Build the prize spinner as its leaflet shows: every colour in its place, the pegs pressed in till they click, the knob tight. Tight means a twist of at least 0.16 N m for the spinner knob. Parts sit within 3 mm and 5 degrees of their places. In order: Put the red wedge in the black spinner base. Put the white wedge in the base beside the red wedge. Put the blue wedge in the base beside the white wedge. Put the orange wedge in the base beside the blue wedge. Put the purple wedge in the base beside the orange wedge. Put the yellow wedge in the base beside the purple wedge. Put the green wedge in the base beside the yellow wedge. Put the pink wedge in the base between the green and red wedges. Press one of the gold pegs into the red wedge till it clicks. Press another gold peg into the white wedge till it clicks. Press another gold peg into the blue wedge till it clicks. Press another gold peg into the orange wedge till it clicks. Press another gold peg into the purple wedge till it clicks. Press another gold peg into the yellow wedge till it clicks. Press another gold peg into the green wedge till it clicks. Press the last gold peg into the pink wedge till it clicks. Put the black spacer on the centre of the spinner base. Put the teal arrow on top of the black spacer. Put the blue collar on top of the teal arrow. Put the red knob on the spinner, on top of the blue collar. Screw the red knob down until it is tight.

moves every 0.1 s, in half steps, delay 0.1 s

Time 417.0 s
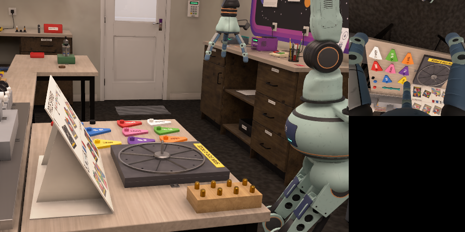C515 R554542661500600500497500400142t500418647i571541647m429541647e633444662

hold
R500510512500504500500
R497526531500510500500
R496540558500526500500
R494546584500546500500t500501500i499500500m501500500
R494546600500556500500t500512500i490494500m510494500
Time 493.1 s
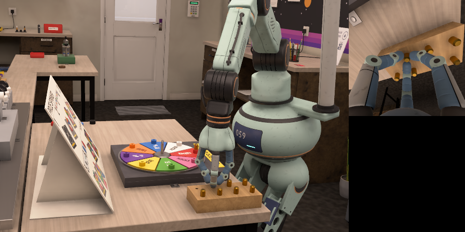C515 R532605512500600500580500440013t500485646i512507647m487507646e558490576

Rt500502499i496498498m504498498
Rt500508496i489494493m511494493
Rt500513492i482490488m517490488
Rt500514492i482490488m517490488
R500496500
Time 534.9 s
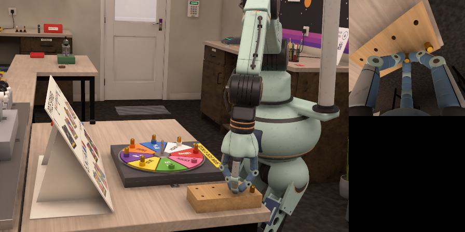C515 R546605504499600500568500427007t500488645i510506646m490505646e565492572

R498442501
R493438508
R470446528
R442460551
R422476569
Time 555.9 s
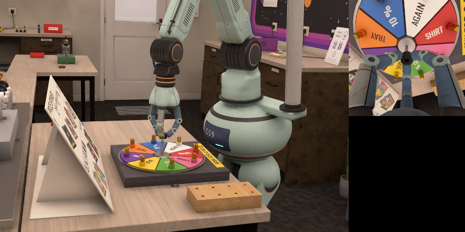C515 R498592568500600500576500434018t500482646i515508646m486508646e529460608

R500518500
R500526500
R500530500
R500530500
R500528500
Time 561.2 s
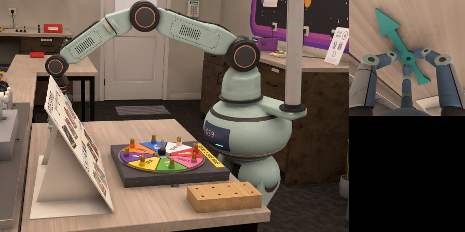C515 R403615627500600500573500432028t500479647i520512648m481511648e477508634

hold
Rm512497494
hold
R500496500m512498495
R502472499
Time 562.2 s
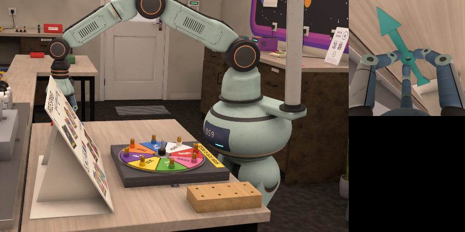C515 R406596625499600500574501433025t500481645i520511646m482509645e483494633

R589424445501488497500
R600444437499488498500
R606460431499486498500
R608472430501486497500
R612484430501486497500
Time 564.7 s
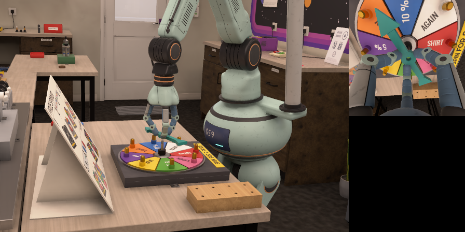C515 R497591567501600501594500467025t500481645i521511647m483510646e529460609

R497512499502506499500
R500514500
R500514500500500500500
R500518500
R500522500
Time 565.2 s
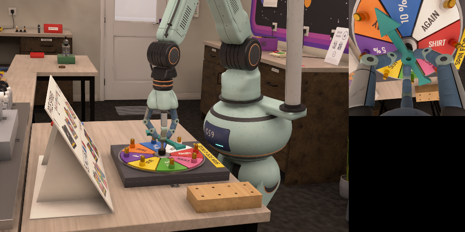C515 R497595567501600502593499464025t500481645i520511646m483510646e527462607

R500526500
R500526500
R500520500t501503499m512500495
R501512502
R500506500
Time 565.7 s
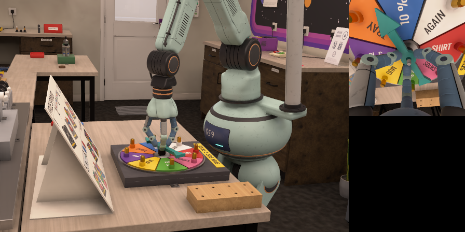C515 R497601567501600502593499464025t500481645i520511646m483510646e525465603

Rt501504499
Rt501504499i483494492
Rt501504499
Rt501503499i487495495m508499497
Rt500501499i496498498m503500499
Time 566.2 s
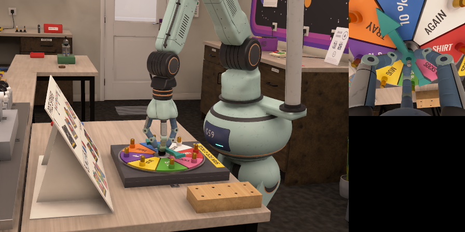C515 R497601567501600502593500464025t500481646i520511646m483510646e524465603

Rt500499500i501500500m499501500
Rt500496500i503501500m498502500
Rt500495500i504502500m496503500
hold
Rt500496500i501500500m497502500
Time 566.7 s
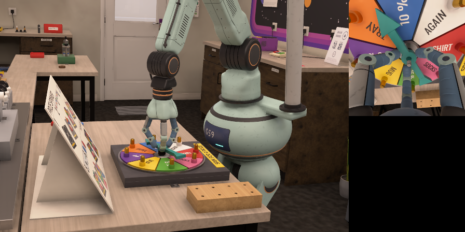C515 R497601567501600502593500464034t500477646i524513646m480512646e524465603

Rt500497501i499500500
R500496500t500495501i501501500m496502501
R500474500
R495452507
R475450533500504500500
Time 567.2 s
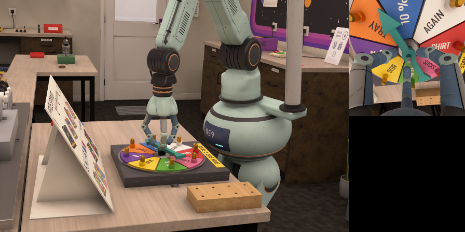C515 R497597567501600502593500464042t500471646i526514646m475514647e525464604

R449462561500510500500t500499500
R431476585500514500500
R418484599500516500500
R415492606500516500500
R415496606501514502500
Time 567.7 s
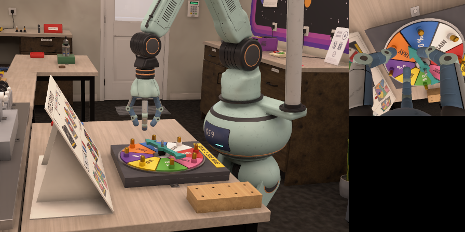C515 R480589587501600500589499454043t500470647i526515646m475515647e524459617

R412500605501516502500
R412504605501516502500
R413508606501516502500
R415508606501516502500
R412510605501518502500
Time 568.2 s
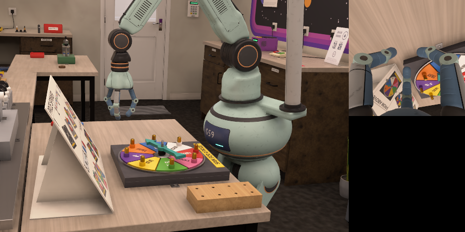C515 R457590616501600500581499441044t500470647i526515646m475515647e513461628

R412514605501516502500
R414518604501516502500
R415522606501518502500
R416526603501516502500
R416532603501516502500
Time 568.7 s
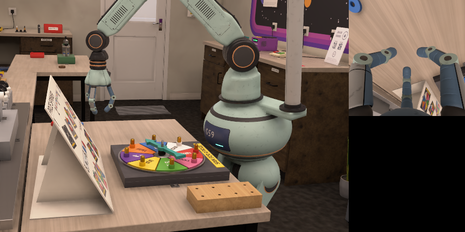C515 R434594644501600499571499429044t500470647i526515646m475515647e499471640

R416538600501514502500
R421542593502512503500
R437540575502508503500
R456532552501504502500
R476518527
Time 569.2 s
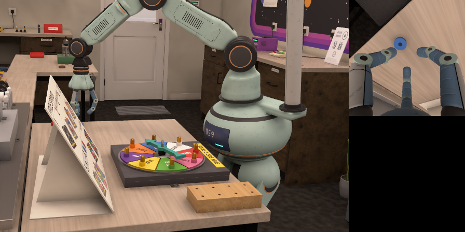C515 R415603667500600499563499422044t500470647i526515646m475515647e485490653

R492506509
hold
hold
hold
hold
R500518500
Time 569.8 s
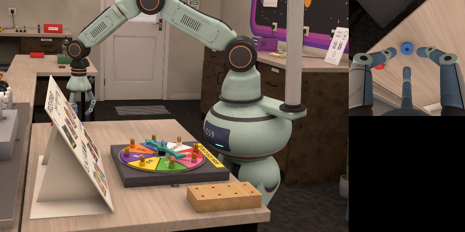C515 R412605671500600500563500422044t500470647i526515646m475515647e483494656

R500536500
R500542500
R500538500t500506500i495498500m505497500
R502528499t500502500i498500500m502499500
R502518499t500505499i494497498m507496498
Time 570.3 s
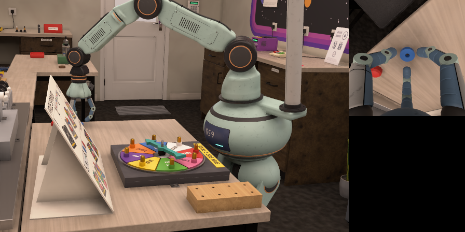C515 R412612671500600500563500422043t500470647i526514646m475515647e480498656

Rt500505500i496498500m505497500
Rt500504500
Rt500504501i498498501m503498501
Rt500504500i497498500
Rt500502499i497498499m503498499
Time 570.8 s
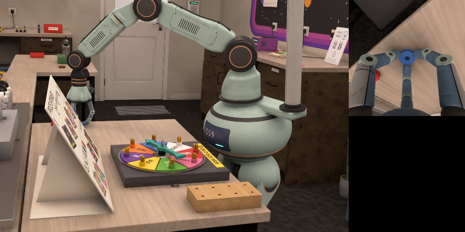C515 R412615670500600500563500422028t500478647i520512647m482511647e480499656

R500502500t500505497i492495496m508495495
Rt500509495i487493493m513492492
Rt500510495i487493493m513493493
R504488495t500510496i488493494
R513466486
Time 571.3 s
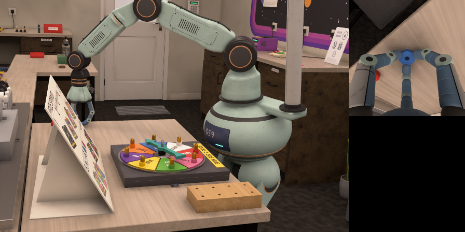C515 R413615670500600500563500422025t500479646i519511646m483509645e480500656

R529454463500498500500
R556458432502496499500
R573466410502496499500
R580474402500496500500
R580482402499494498500
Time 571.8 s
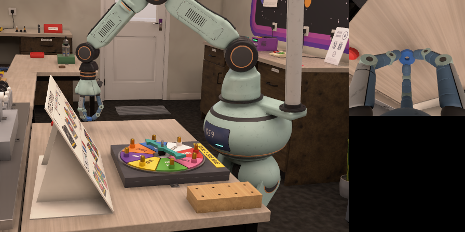C515 R426605654499600501565501424025t500479646i519511646m483509645e487485648

R582486401499494498500
R582488401499496498500
R582488401499496498500m512495495
R582488401499494498500
R582488401
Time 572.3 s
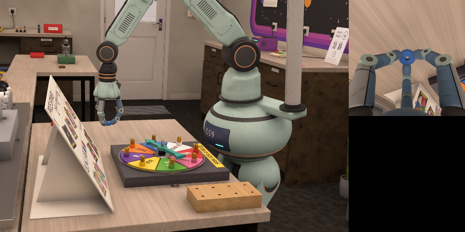C515 R448601627499600500568501427025t500479646i519511646m483509646e500471634

R582488401499496498500
R582486401499494498500
R579484400499494498500
R577484401499496498500
R581482399499496498500
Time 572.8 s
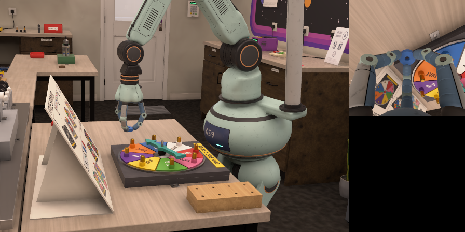C515 R468598603499600501571501430025t500480646i519511646m483510646e513464622

R582482401499496498500
R578480403499494498500
R578478406
R567480416499496498500
R551488436
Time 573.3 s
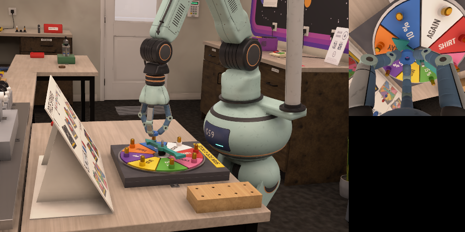C515 R492592574499600501574501433025t500480646i519511646m483510646e526460612

R530496460497498499500
hold
R501500497
hold
hold
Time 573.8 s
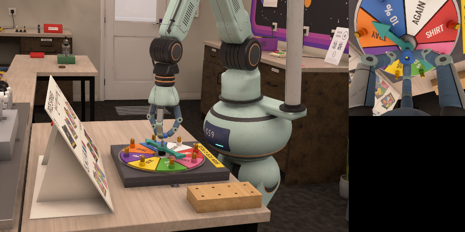C515 R497591567500600500575500434025t500480646i519511646m483510646e529460609

hold
R500506500
R500512500
R500514500
R500514500
R500518500
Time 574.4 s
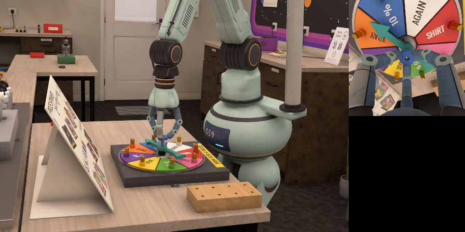C515 R497593567500600500575500434025t500480646i519511646m483510646e528460608

R500520500
R500518500
R500514500
R500510500
R500506500
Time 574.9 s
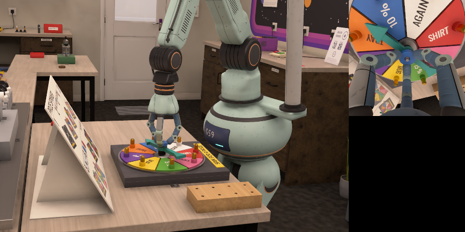C515 R497598567500600500575500434025t500480646i519511646m483510646e526463605

hold
R500502500
hold
R500500500i487493494
Rt500507497i490495495m509496496
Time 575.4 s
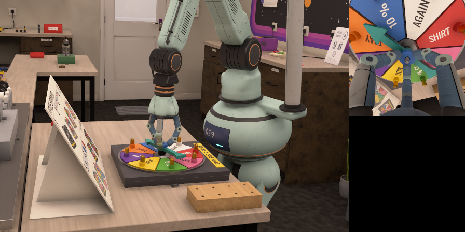C515 R497599567500600500575500434025t500480646i519511646m483510646e526463605

Rt500502499i497498499m503499499
Rt500499500i501500500m499500500
Rt500497500i503501500m497501500
Rt500496500i503502500m497502500
Ri502501500
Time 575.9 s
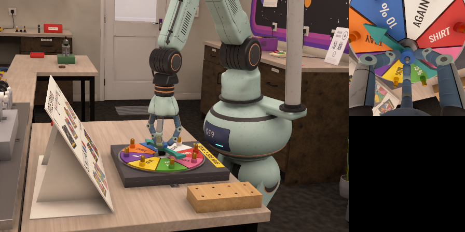C515 R497599567500600500575500434029t500478646i521512646m481510646e526463605

Rm497502500
Rt500499500
R500496500t500496500i503502500m495503500
R498478504t500496501
R488460511
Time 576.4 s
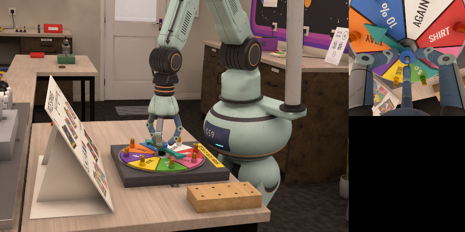C515 R497598567500600500575500434039t500472646i524514646m476514646e526463605

R461460536i502501500
R431470562502502499500t500499500
R412482580
R406490585500502500500
R403494589
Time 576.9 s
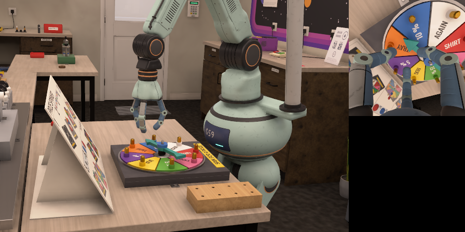C515 R482590582500600500574499433044t500470647i526515646m474515646e525459614

R403496589501502502500
R403500589
R403502589503504501500
R402504587
R402506587501502502500
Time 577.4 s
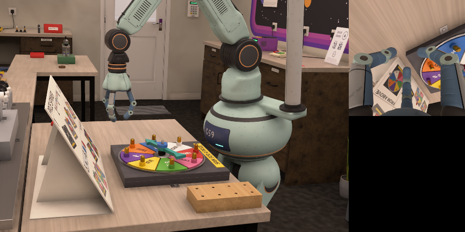C515 R456589606500600500573499431044t500470647i526515646m474515646e513463624

R403508589501502502500
R403508589501504502500
R401510588
R402514587501502502500
R402518587501502502500
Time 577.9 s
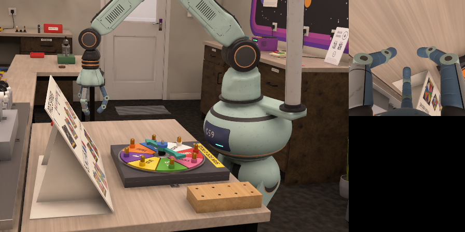C515 R429591630500600500571499430044t500470647i526515646m474515646e498473634

R404520586501502502500
R406524585501502502500
R405528584501504502500
R405534584
R410536581
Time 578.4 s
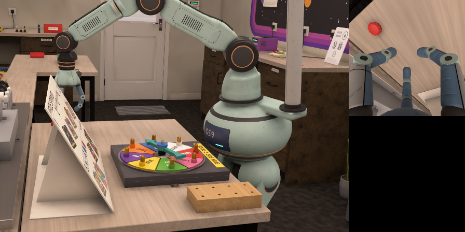C515 R403597653501600500570499428044t500470647i526515646m474515646e482494646

R426534565
R448528546
R473516522
hold
R497498499
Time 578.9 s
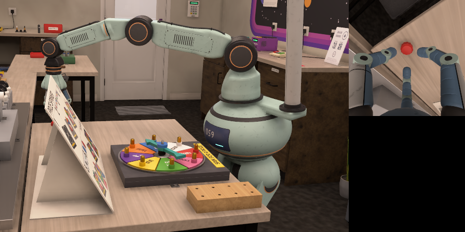C515 R389604666500600500570500428044t500470647i526515646m474515646e473521655

hold
hold
hold
R502520499
R502540499
R502546499
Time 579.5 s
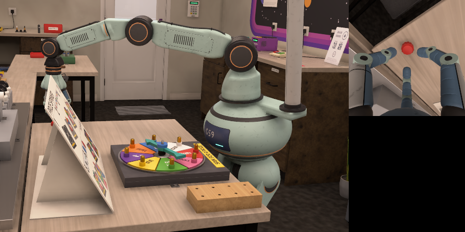C515 R389605666500600500569500428044t500470647i526515646m474515646e473522655

R500542500t500506500i496497500m504498500
R500530500t500512500i491494500m510494500
R502520499i490495500
Rt500503499i497498499m503498499
Rt500506497i492496496m508496496
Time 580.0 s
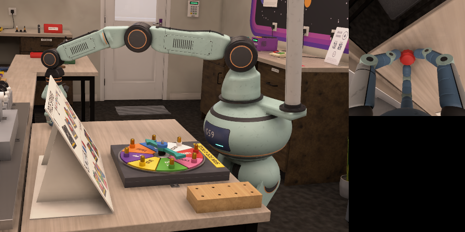C515 R389614666500600500569500428028t500479647i520511647m481511647e472528655

Rt500511495i486492493m514493493
Rt500512494i484491492m516492492
Rt500511495m515492493
hold
R500496500
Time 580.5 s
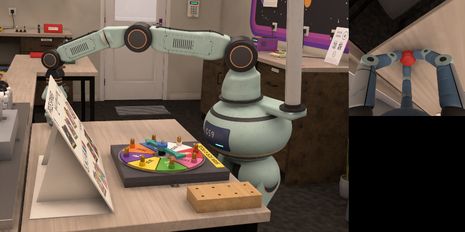C515 R389615666500600500569500428025t500481645i519511646m482510645e472528655

R502472496
R510444490500496500500
R536428466500484500500
R563426441500474500500
R584438425500468500500
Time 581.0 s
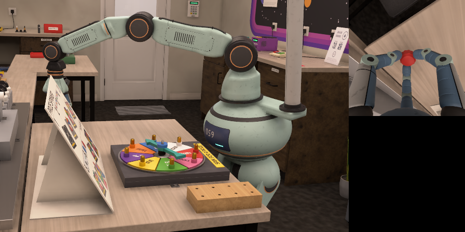C515 R393605663499600500573500432025t500481645i519511646m482510646e474514653

R593458417499466498500
R596472414501464497500
R597478411501462497500
R597484411499462498500
R598488410499462498500
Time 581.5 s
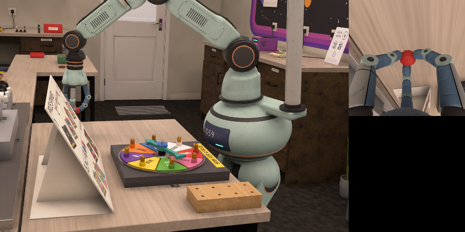C515 R417594641499600500591501458025t500481645i519511646m482510646e489483640

R598490410499462498500m515493493
R598492410499462498500
R597494411501462497500
R597496411501462497500
R597496411499462498500
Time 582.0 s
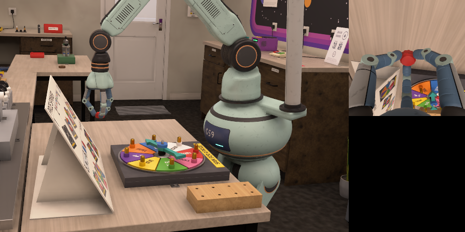C515 R444591616499600500600501493025t500481645i519511646m482510646e505468629

R597496411499462498500
R596498414499464498500
R595498412499464498500
R597498411499462498500
R597498411499462498500
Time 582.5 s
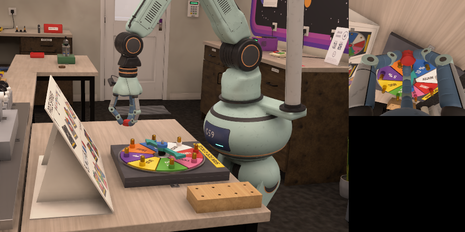C515 R470590592499600501596501528025t500481645i519511646m482510646e518461619

R595500412499462498500
R591500414499464498500
R572502432499472498500t500510496i485491492m516494493
R550504454499480498500
R526504476
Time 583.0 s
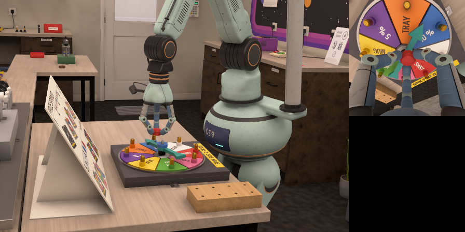C515 R493590572499600501583500556025t500481645i519511646m482510646e529459610

R507502492497496499500
R499500498
hold
hold
R498506501
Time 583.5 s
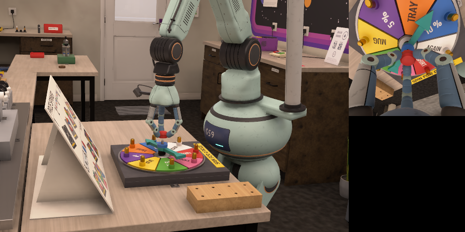C515 R498591567500600500578501562025t500481646i519510646m483511646e530459609

R498512501
R500516500
R500514500
R500512500
R500512500500506500500
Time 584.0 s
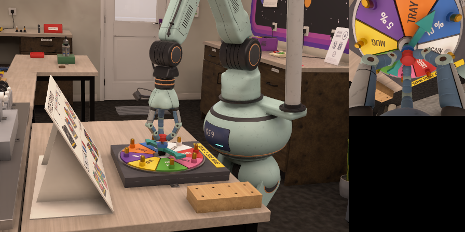C515 R497594567500600500578501562025t500481646i519510646m483511646e528461607

R500508500500536500500
R500502500500570500500
R498502501500596500500i483493492m514492493
R500502500502612499500
R500502500502620499500
